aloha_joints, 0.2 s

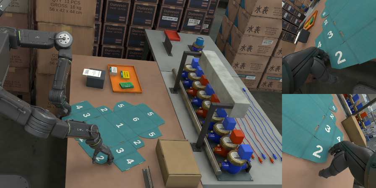R joints 86 38 -121 81 57 -39 50, 599 -237 862, -8 -20 -98, 96 25 -13, 61, tips 13 3 105, 15 77 105, 3 76 105, -11 76 102, -23 77 91. L joints 94 10 -133 108 70 -79 148, 401 94 862, -22 2 -97, -67 -73 14, 61, tips 13 -3 104, 16 -77 105, 3 -76 105, -11 -76 103, -23 -76 91. Torso joints 788. Base. Camera 422 -1371 2053, 22 81 -55, 97 -14 18
[1.636, 0.179, -2.326, 1.892, 1.230, -1.371, 2.590, 0.76, 0.013, -0.003, 0.104, 0.016, -0.077, 0.105, 0.003, -0.076, 0.105, -0.011, -0.076, 0.103, -0.023, -0.076, 0.091, 1.498, 0.666, -2.119, 1.414, 0.987, -0.673, 0.866, 0.75, 0.013, 0.003, 0.105, 0.015, 0.077, 0.105, 0.003, 0.076, 0.105, -0.011, 0.076, 0.102, -0.023, 0.077, 0.091, 0.788, 0.000, 0.000, 0.000]

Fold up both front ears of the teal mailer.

[1.669, 0.220, -2.352, 1.969, 1.170, -1.356, 2.572, 0.75, 0.013, -0.003, 0.104, 0.018, -0.076, 0.105, 0.004, -0.076, 0.105, -0.011, -0.076, 0.103, -0.024, -0.077, 0.091, 1.508, 0.726, -2.105, 1.577, 0.866, -0.782, 1.041, 0.75, 0.013, 0.003, 0.105, 0.018, 0.075, 0.106, 0.003, 0.075, 0.105, -0.011, 0.077, 0.102, -0.023, 0.078, 0.091, 0.788, 0.000, 0.000, 0.000]
